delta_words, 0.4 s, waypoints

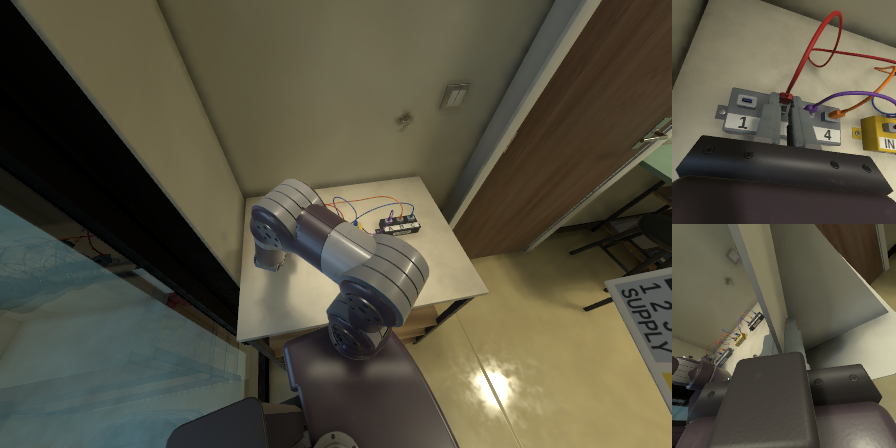R 585 411 -144, 10 22 97, 85 49 -20, 7. L -180 659 474, -6 63 78, 98 -11 16, 14. Base. Head 70 52. Camera 744, 0 79 62, 100 0 0

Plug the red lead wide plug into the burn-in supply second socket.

R up 1 tipaway 1 close 7 L right 1 down 1 close 14 B500500500 E500500
